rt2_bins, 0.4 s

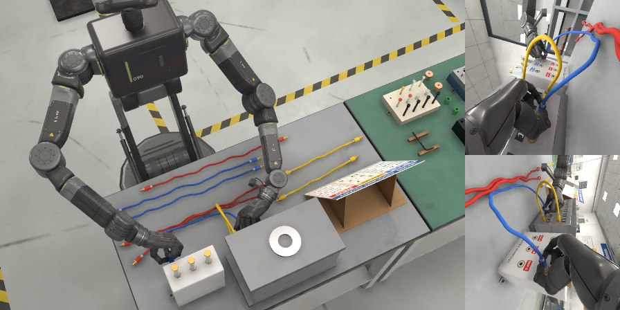R 664 -162 129, 67 2 -75, -3 100 0, 4, tips 20 33 106, 19 59 107, 7 45 63, -10 43 56, -22 42 51. L 662 101 61, 70 -42 -58, 1 82 -58, 4, tips 18 -33 106, 18 -59 107, 7 -45 63, -10 -43 56, -22 -42 51. Base. Camera 1213 -183 1745, -45 19 -87, 41 91 -1

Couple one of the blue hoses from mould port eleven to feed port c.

0 128 128 128 128 128 128 255 128 135 123 129 122 123 128 128 128 128 128 128 128 128 128 128 128 128 128 128 128 255 128 125 126 129 131 126 128 128 128 128 128 128 128 128 128 128 128 128
